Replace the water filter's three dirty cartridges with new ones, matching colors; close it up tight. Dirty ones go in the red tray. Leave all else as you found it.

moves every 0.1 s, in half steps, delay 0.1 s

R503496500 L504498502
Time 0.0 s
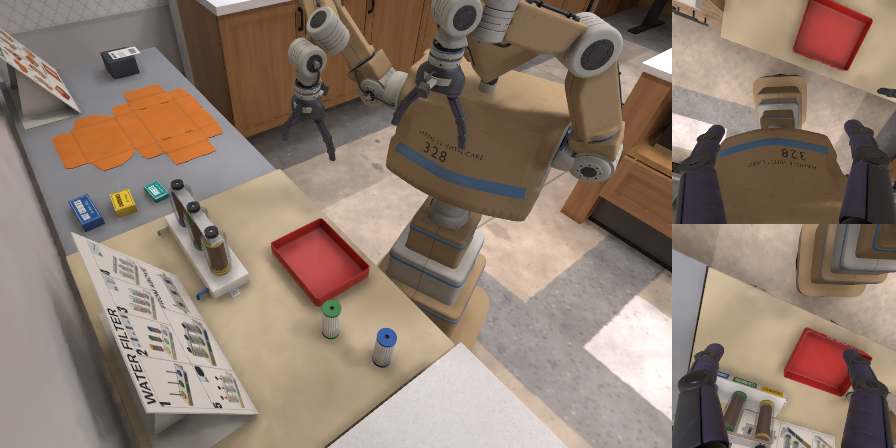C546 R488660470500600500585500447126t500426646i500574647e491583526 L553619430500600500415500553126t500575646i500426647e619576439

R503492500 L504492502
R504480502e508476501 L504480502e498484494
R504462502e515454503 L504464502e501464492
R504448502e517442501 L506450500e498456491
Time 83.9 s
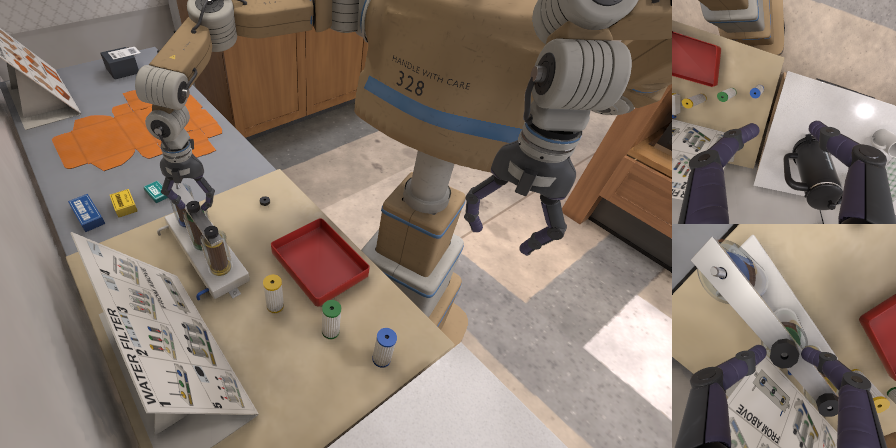C546 R421676428500600500597500475037t500473646i500527647e440585474 L563604344501600500583500444054t500535646i500465647e613533365

R504496502500608500500
R504498502500610500500e505502493
R503496503500608500500
R504496502500606500500e505500493
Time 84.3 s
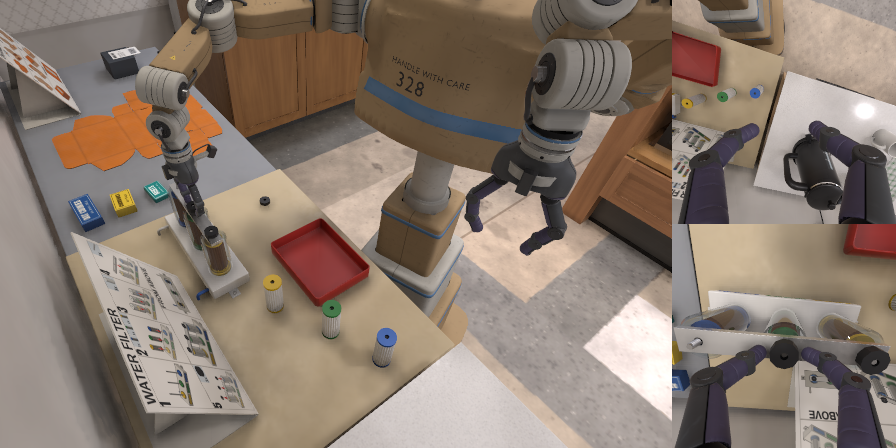C546 R421676428500600500548500412037t500473646i500527647e440585474 L563604344501600500583500444054t500535646i500465647e613533365

R504498502500608500500
R503496500500606500500t500505500i500495500e505498490
R504496502500610500500e505496493
R504494502500604500500i500495500
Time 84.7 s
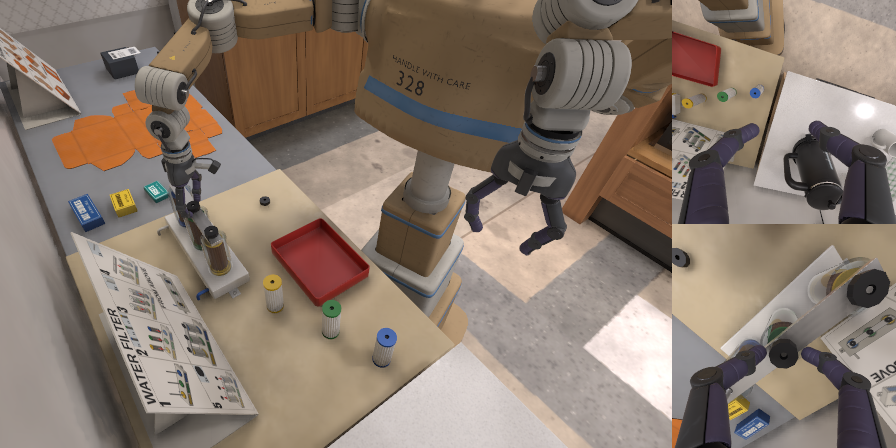C546 R421676428500600500479500402036t500474646i500526647e440585474 L563604344501600500583500444054t500535646i500465647e613533365

R504496502500564500500i500498500e505500493
R504498502500514500500t500505499i500493498
R504496502500456500500t500511496i500484494
R504496502500412500500t500516494i500476490
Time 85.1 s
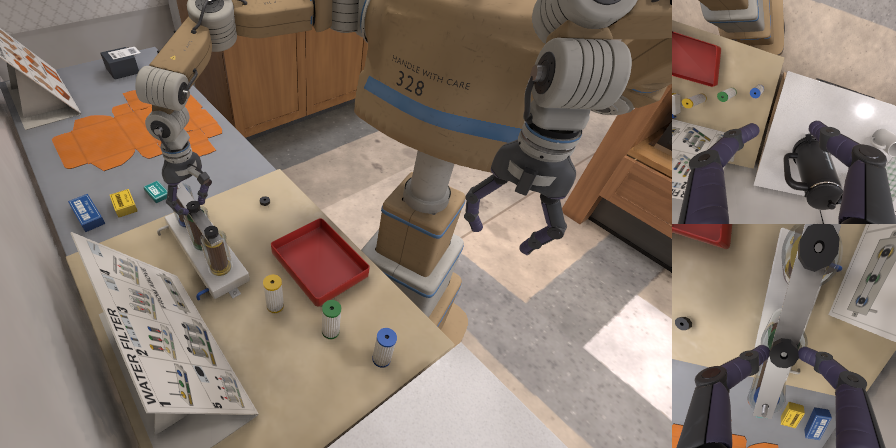C546 R421676428500600501437501422029t500477646i500523647e440584473 L563604344501600500583500444054t500535646i500465647e613533365

R504496502498392501500
R504494502498390501500t500516495i500476491
R504494502500390500500t500516494i500477491
R504496502500388500500
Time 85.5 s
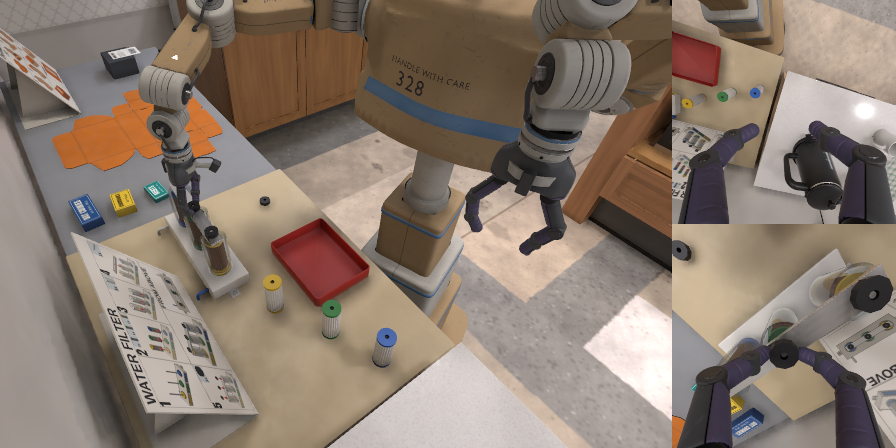C546 R421676428500600500516500401026t500479646i500521646e440581473 L563604344501600500583500444054t500535646i500465647e613533365

R504496502500388500500
R504494502500392500500
R504494502501390502500
R504496502500388503500e505504493
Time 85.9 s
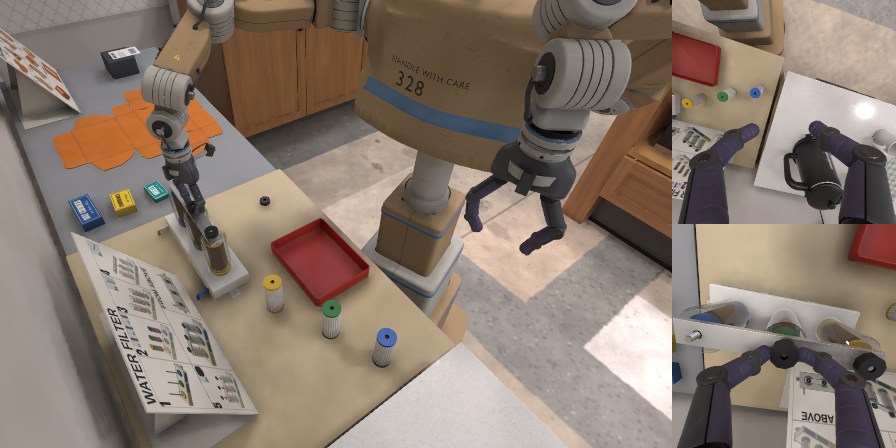C546 R421676428500600500577500437026t500479645i500521646e441579473 L563604344501600500583500444054t500535646i500465647e613533365

R504496502500392500500
R504494502500392500500e502504493
R504494502500390500500
R504496502500390500500e501500492
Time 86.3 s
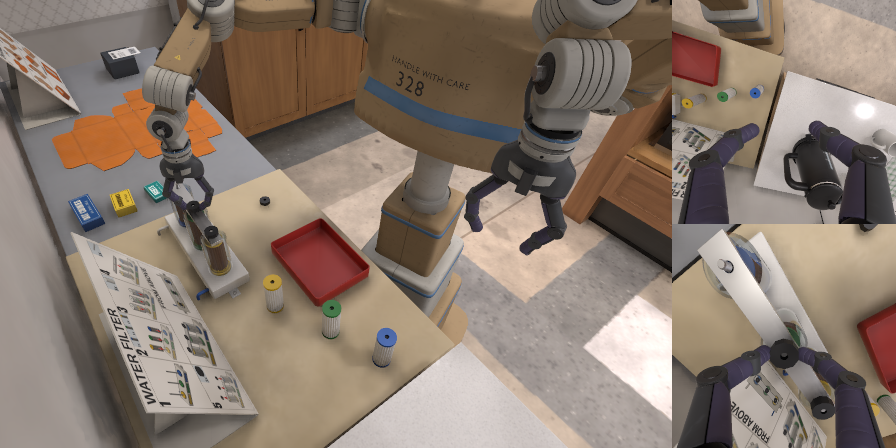C546 R421676428500600500599500516026t500479645i500521646e441579472 L563604344501600500583500444054t500535646i500465647e613533365

R504496502498390501500e500506497
R504494502498388501500
R504496502501390502500e504502489
R504496502501390502500e501508492
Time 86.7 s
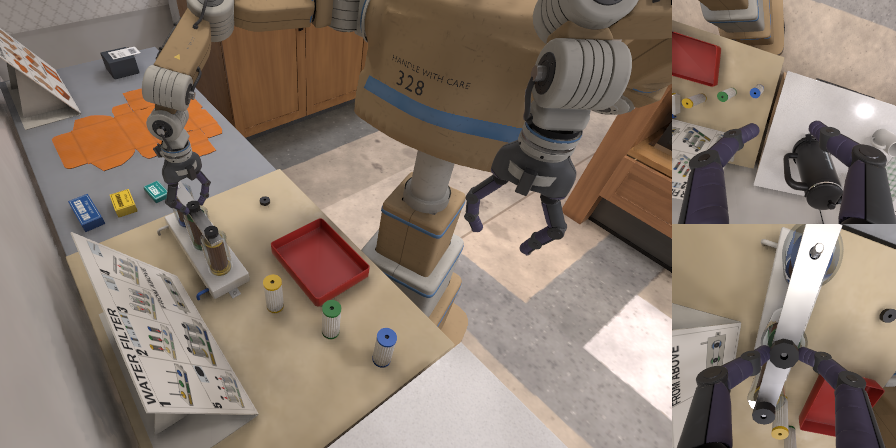C546 R421676428500600500555500584026t500479645i500521646e441579473 L563604344501600500583500444054t500535646i500465647e613533365

R504494502500388500500
R503496503500390500500e499500493
R503496503500388500500
R504494502500398500500t500512496i500482494e504504492
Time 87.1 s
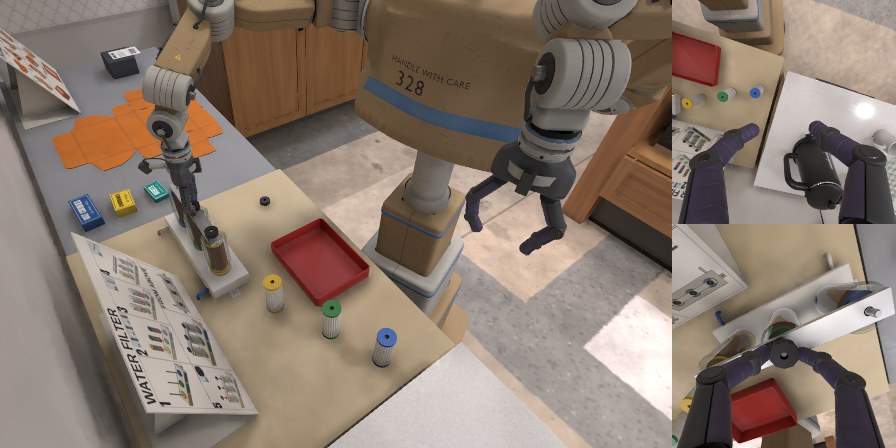C546 R421676428500600500475500597026t500479645i500521646e441579472 L563604344501600500583500444054t500535646i500465647e613533365

R504494502498434501500t500504499i500494499
R503496503498474501500t500499500i500501500
Rt500497500i500503500
R503496500t500497500i500504500
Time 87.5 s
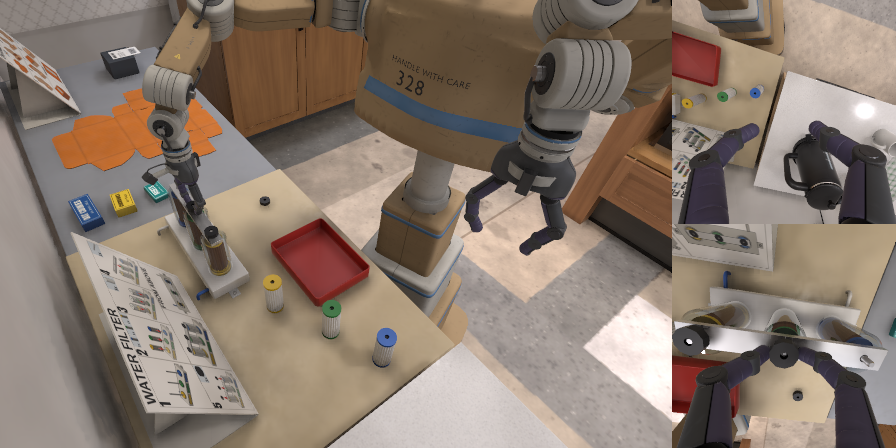C546 R421676428500600500431500573028t500477646i500522647e441579473 L563604344501600500583500444054t500535646i500465647e613533365

hold
hold
R504498502500546500500t500499500
R504496502500592500500t500498500i500501500
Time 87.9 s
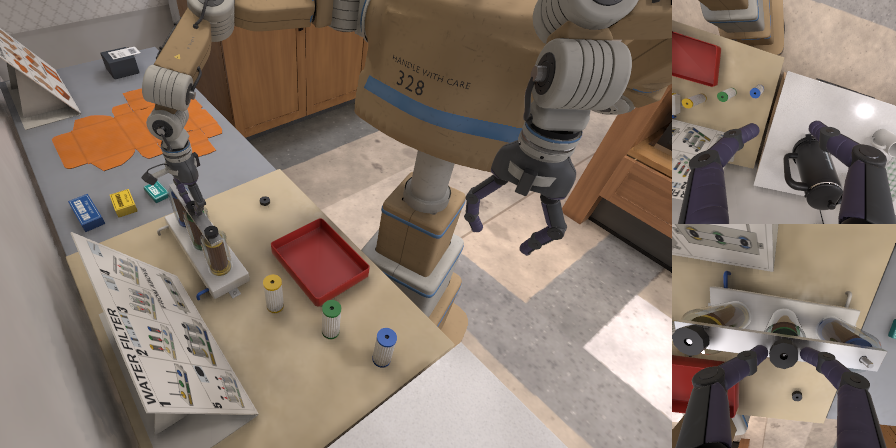C546 R421676428500600500435500576035t500474646i500526647e441579473 L563604344501600500583500444054t500535646i500465647e613533365

R504496502500608500500
R503496503500610500500i500501500
R503496503500608500500
R504496502500608500500
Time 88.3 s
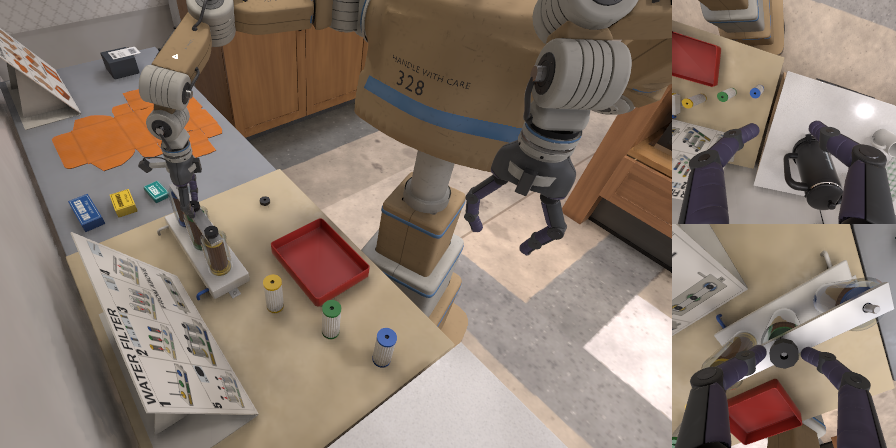C546 R421676428500600500500500600037t500473646i500526647e440582474 L563604344501600500583500444054t500535646i500465647e613533365

R506498500500608500500
R504498502500610500500e502502490
R504496502500610500500
R503494500500610500500e504502492
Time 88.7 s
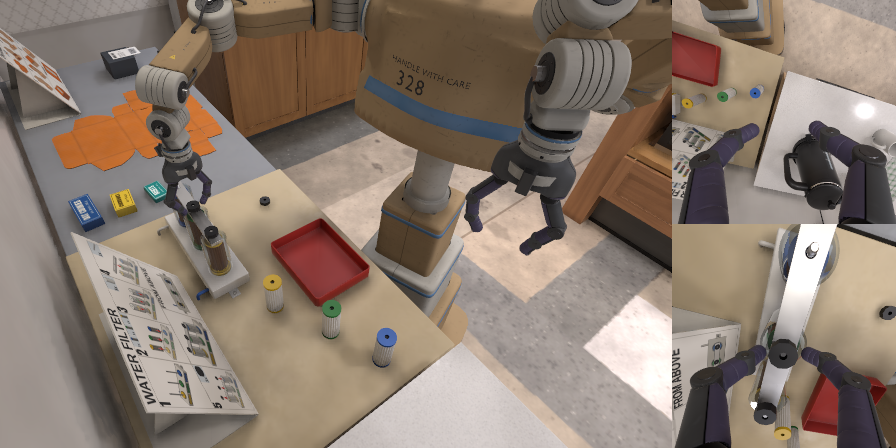C546 R421676429500600500579500561037t500473646i500527647e440585474 L563604344501600500583500444054t500535646i500465647e613533365

R504498502500610500500e502500490
R503496500500610500500
R503496500500608500500e504500489
R504498502500612500500
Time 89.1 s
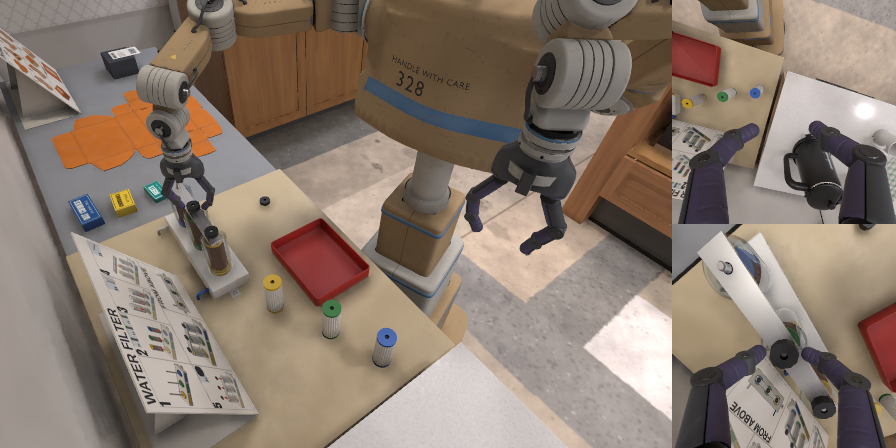C546 R421675428500600500600500494037t500473646i500527647e440585474 L563604344501600500583500444054t500535646i500465647e613533365

R504494502500610500500e504498492
R505496503500608500500
R504496502500610500500e504502492
R503498503500610500500e504500492
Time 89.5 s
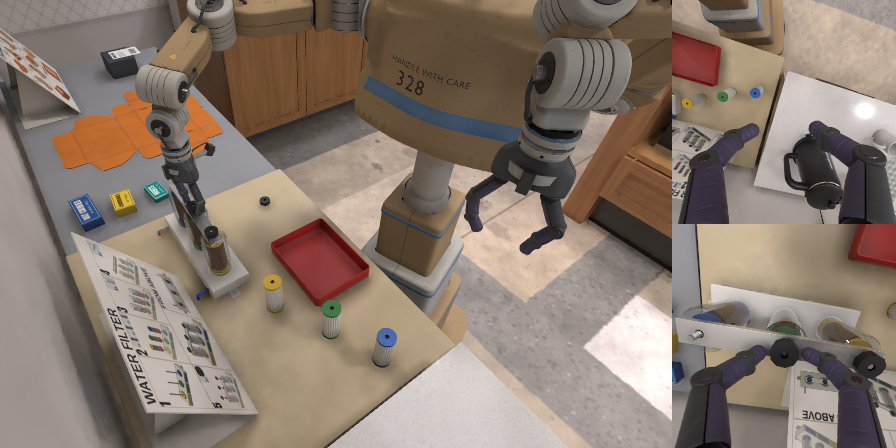C546 R421676428500600500553500415037t500473646i500527647e440585474 L563604344501600500583500444054t500535646i500465647e613533365

R503496500500608500500e504500492
R504496502500608500500t500505500i500495500e502498493 Le493502501
R504496502500608500500
R503496500498602501500t500505500i500495500e503500495
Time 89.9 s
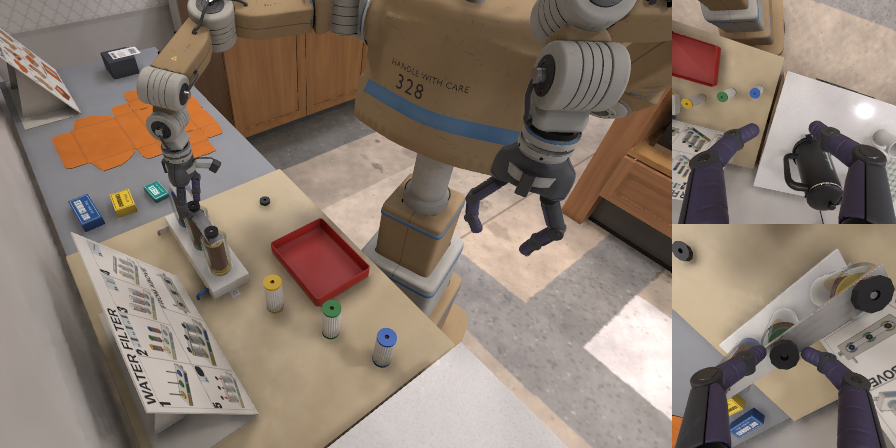C546 R421676428500600501485501401036t500474646i500526647e440585474 L563604344501600500583500444054t500535646i500465647e613534366

R505500503500564500500t500501500i500499500
R504494502500514500500t500505499i500493498
R504496502500456500500t500511496i500484494
R504496502500412500500t500516494i500476490
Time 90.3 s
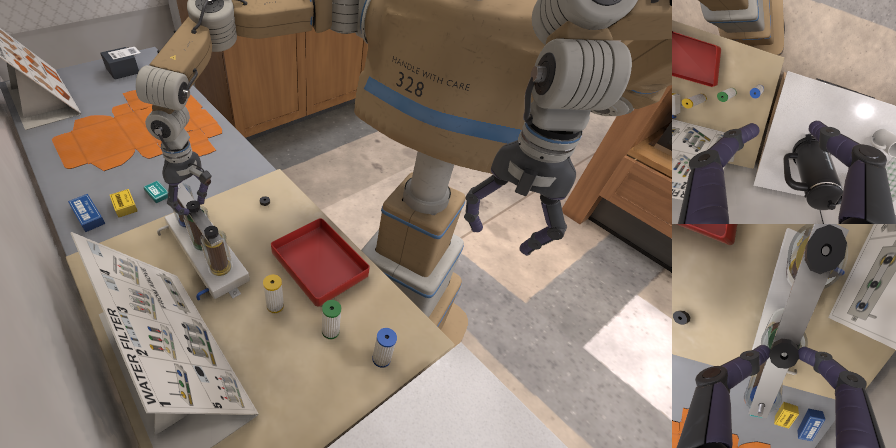C546 R421676428500600500447500416026t500478646i500522646e440584474 L563604344501600500583500444054t500535646i500465647e613533365

R504494502500394500500
R504494502500390500500t500515495i500477491
R504494502498388501500
R504494502500388500500e504482486
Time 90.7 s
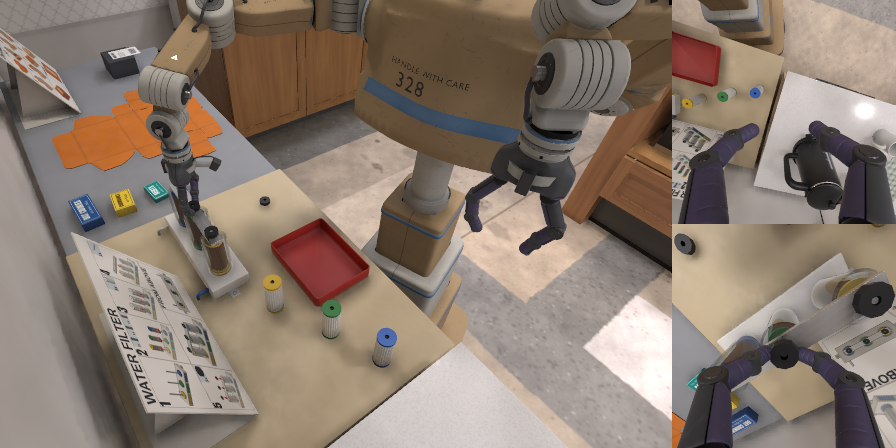C546 R421676428500600500511500401024t500480645i500520646e440582473 L563604344501600500583500444054t500535646i500465647e613533365

R504494502500390500500t500515494
R504496502500390500500
R504494502500388500500e501498492
R504494502500390500500
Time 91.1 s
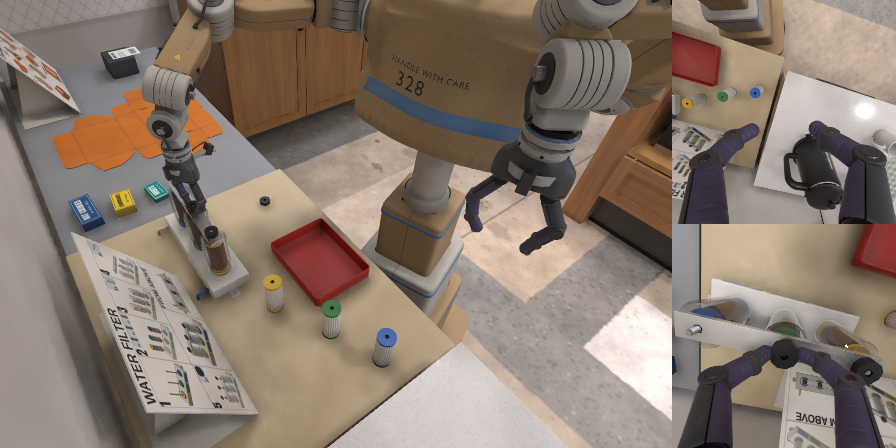C546 R421676428500600500582500443024t500480645i500520646e441579472 L563604344501600500583500444054t500535646i500465647e613533365

R504496502498390501500e503502495
R504494502498390501500e500504497
R504494502501392502500e501506492
R504496502501390502500
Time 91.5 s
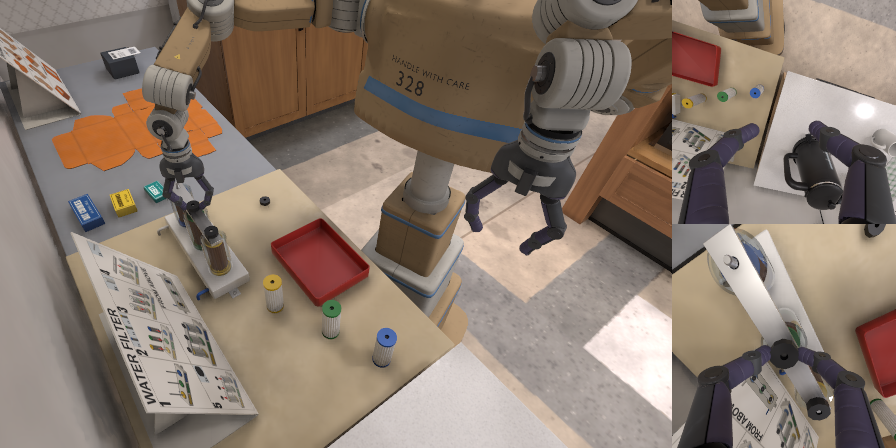C546 R421676428500600500598500522024t500480645i500520646e441579473 L563604344501600500583500444054t500535646i500465647e613533365

R504496502500390500500e499502493
R504494502500390500500
R504494502500390500500e502506493
R504494502500388500500
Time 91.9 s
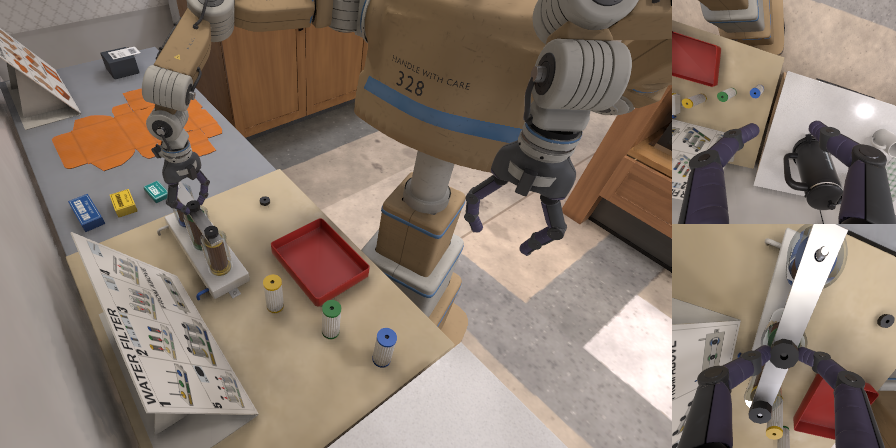C546 R421676428500600500540500592024t500480645i500520646e441579472 L563604344501600500583500444054t500535646i500465647e613533365

R504496502498390501500e502502496
R504496502498388501500
R504494502500390500500e499504493
R504494502500396500500t500511496i500483494
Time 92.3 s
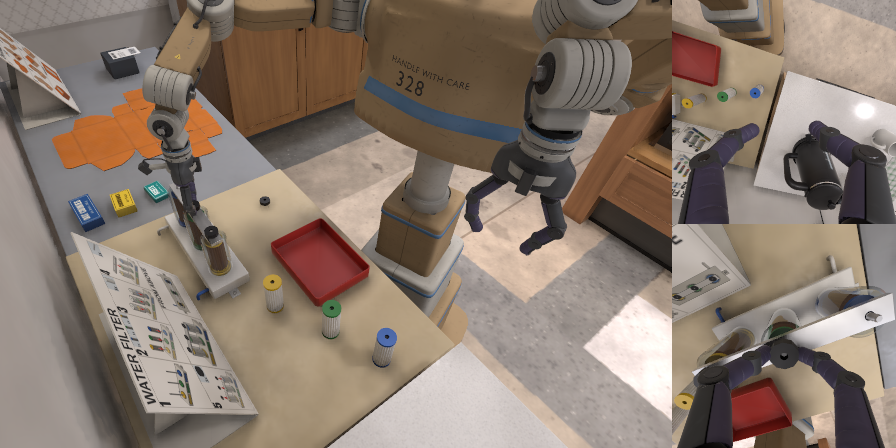C546 R421676428500600500470500595024t500480645i500520646e441578473 L563604344501600500583500444054t500535646i500465647e613533365

R504496502500434500500t500504499i500494498
R504494502500476500500t500499500i500501500
Rt500497500i500503500
Rt500495500i500504500
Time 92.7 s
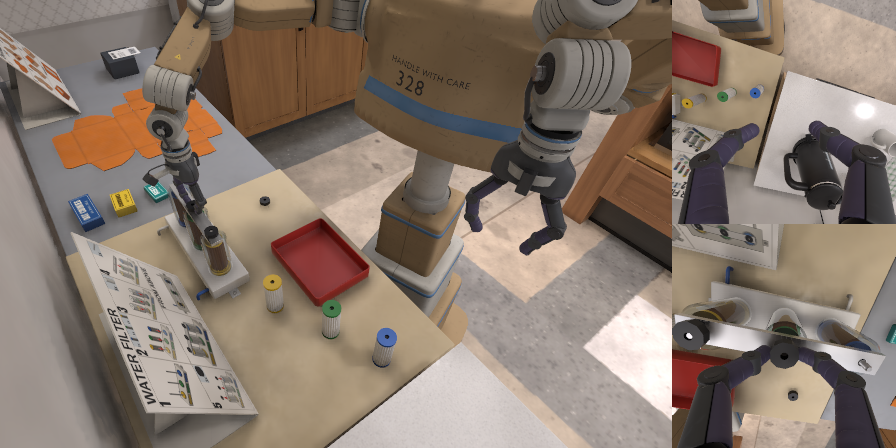C546 R421675428501600500427500569026t500479646i500522646e441578472 L563604344501600500583500444054t500535646i500465647e613533365

hold
hold
R503498500501544502500t500498500i500502500
R503498500501590502500
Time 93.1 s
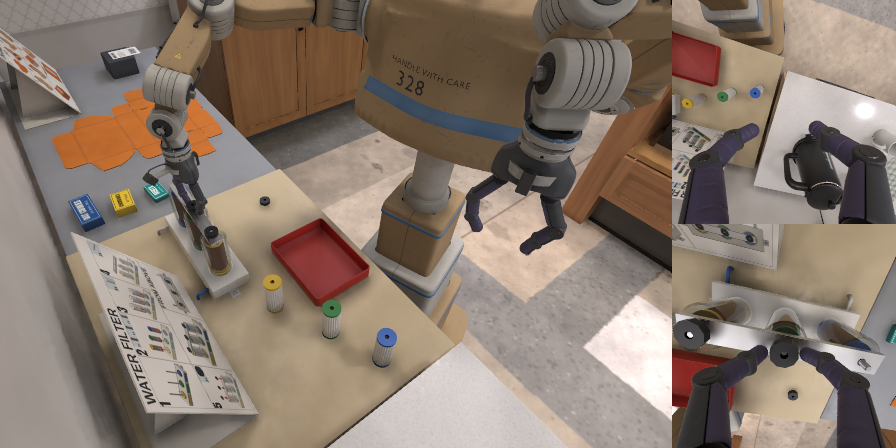C546 R421675428501600500430500572035t500474646i500525646e441579472 L563604344501600500583500444054t500535646i500465647e613533365

R503498503500608500500
R503496503498608501500
R503496503500608500500
R504496502500608500500
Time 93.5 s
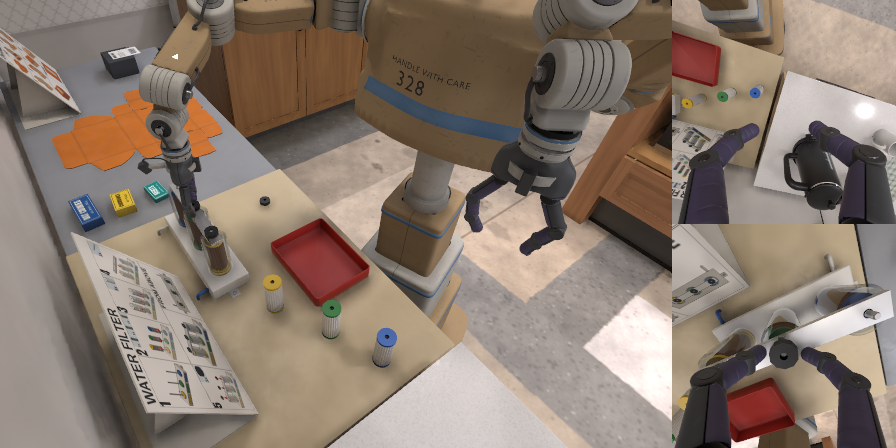C546 R421675428500600500502500600037t500473646i500526646e440582474 L563604344501600500583500444054t500535646i500465647e613533365

R504496502500610500500
R504498502500606500500e502508493
R504498502500606500500
R506496500500606500500e502502490
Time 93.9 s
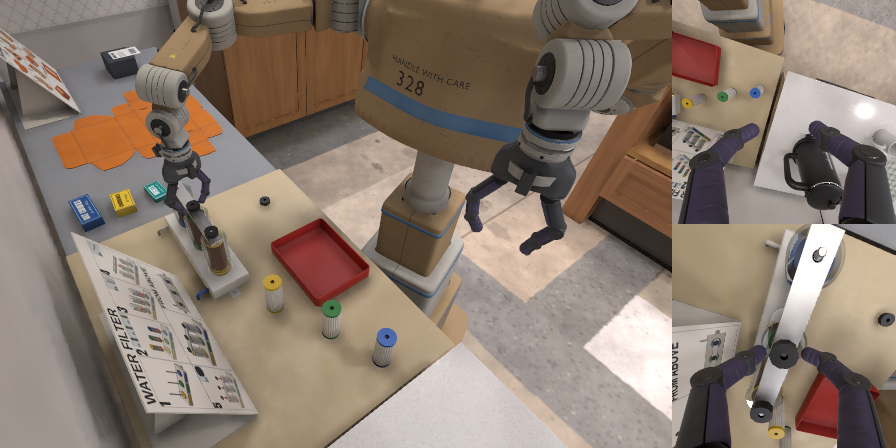C546 R421675428500600500568500573037t500473646i500526646e440584474 L563604344501600500583500444054t500535646i500465647e613533365

R504496502500610500500e502500490
R503496500500610500500e504498489
R504496502500606500500
R504496502500610500500e504502492
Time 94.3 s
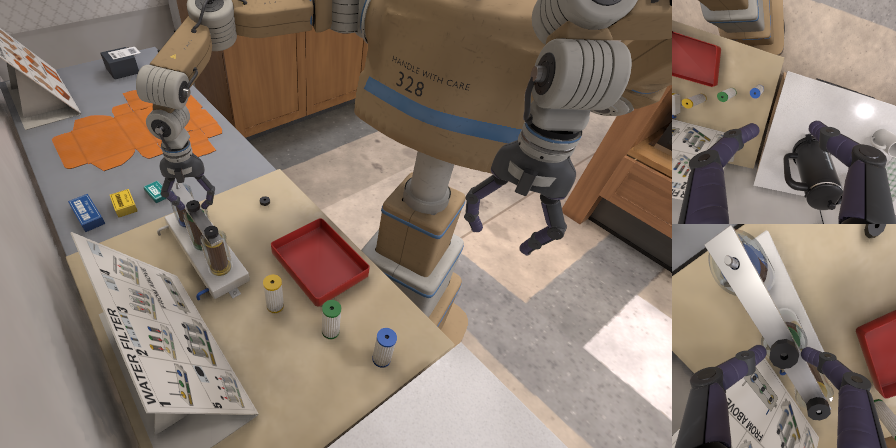C546 R421675428500600500600500491037t500473646i500526646e440585474 L563604344501600500583500444054t500535646i500465647e613533365

R504498502500610500500e502498487
R503496500500610500500
R504496502499606498500e502498493
R504496505500606500500
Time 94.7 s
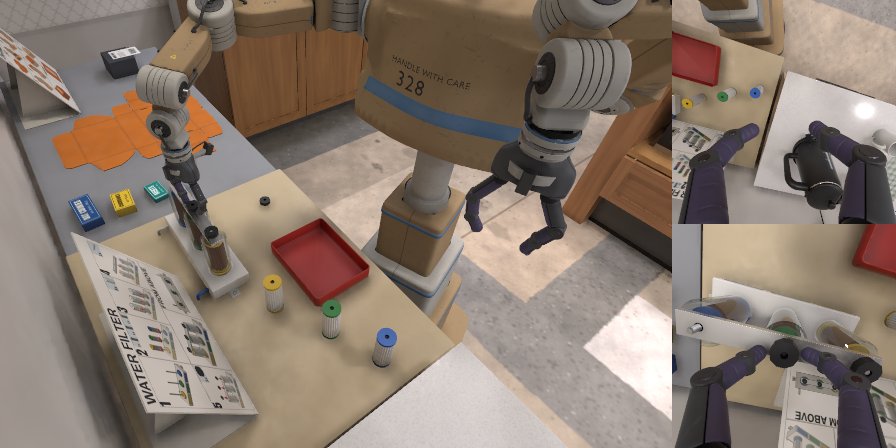C546 R421676428500600500561500421037t500473646i500526646e440584474 L563604344501600500583500444054t500535646i500465647e613533365

R504494502500608500500e503504495
R504498502500610500500t500504500i500496500e505502493
R503496500500608500500e505498490
R503496500500600500500t500504500i500496500
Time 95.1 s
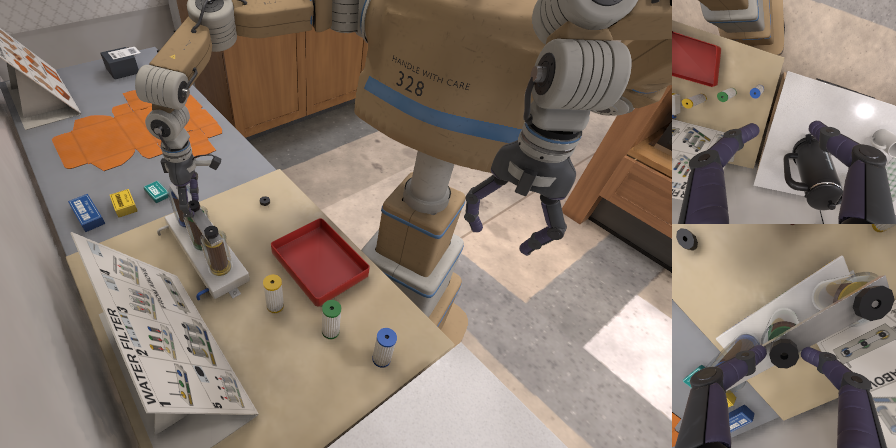C546 R421675428500600500495500400036t500473646i500526646e440585474 L563604344501600500583500444054t500535646i500465647e613533365

R504498502500562500500t500504500i500496500e504500492
R504496502500512500500t500502499i500497499
R504494502498454501500t500508497i500487496
R504496502498412501500t500514495i500479492
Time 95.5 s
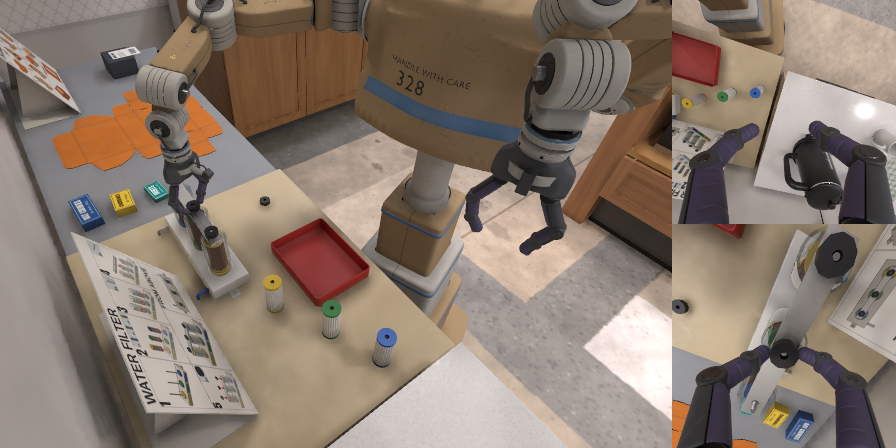C546 R421675428500600501451501413028t500477646i500522646e440584473 L563604344501600500583500444054t500535646i500465647e613533365

R504496502500394500500t500516494i500477491
R504494502500388500500i500477491
R504494502500390500500t500515495
R504496502500390500500e507478484
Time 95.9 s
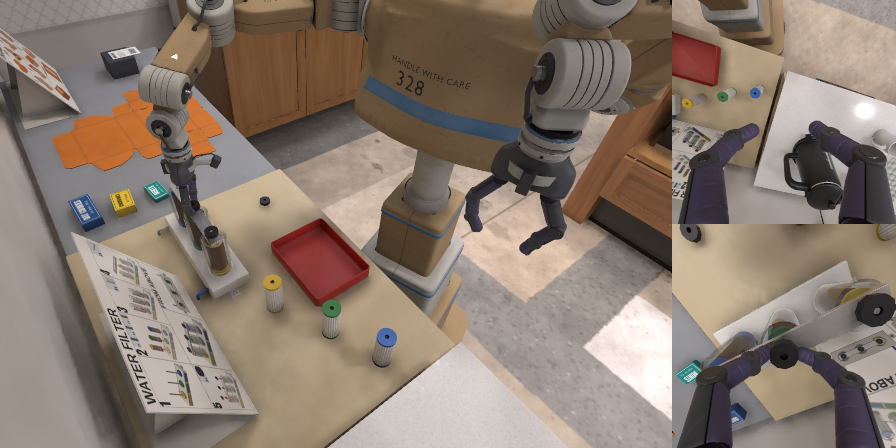C546 R421675428500600500533500405025t500479645i500520646e440581473 L563604344501600500583500444054t500535646i500465647e613533365

R504494502501390502500e504488486
R504494502500390503500
R504496502500388500500e504504492
R504496502500388500500
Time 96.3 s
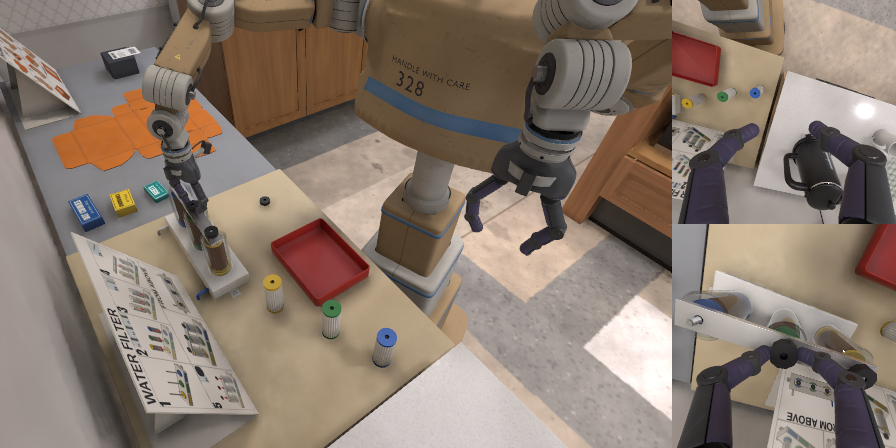C546 R421675428500600500592500460025t500479645i500520646e441579472 L563604344501600500583500444054t500535646i500465647e613533365

R504496502500390500500e499502493
R504494502500390500500
R504496502500392500500e499502493
R504496502500390503500e502506496
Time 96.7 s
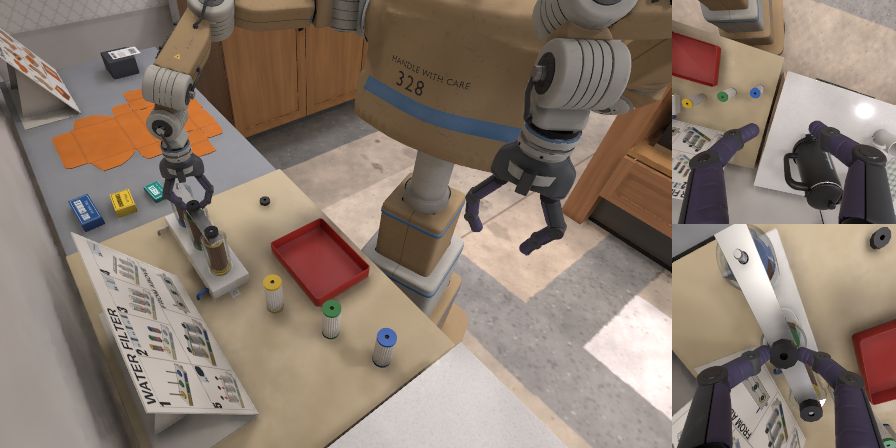C546 R421675428501600500595499531025t500479645i500520646e441578472 L563604344501600500583500444054t500535646i500465647e613533365

R504494502498390501500
R504494502500390500500e502504493
R503496500501390502500
R503496500500388500500e502504490
